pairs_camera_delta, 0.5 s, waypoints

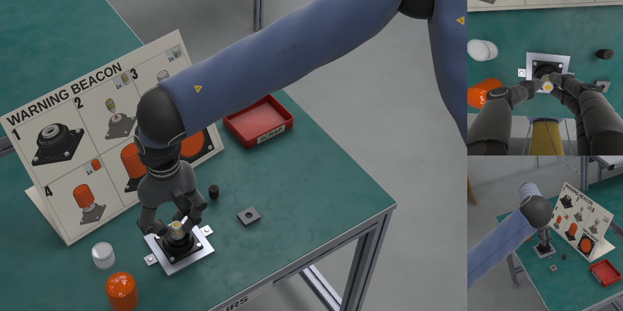R -119 137 1211, 2 65 76, 83 -44 35, 14, tips 0 -17 176, 15 16 178, -15 21 178. Camera 1080, -1 -66 -75

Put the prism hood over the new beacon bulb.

position x=-28 y=-24 z=-39 grip=+37 thumb thumb_x=+0 thumb_y=-20 thumb_z=+0 index index_x=+0 index_y=+20 index_z=+0 middle middle_x=+0 middle_y=+15 middle_z=+0
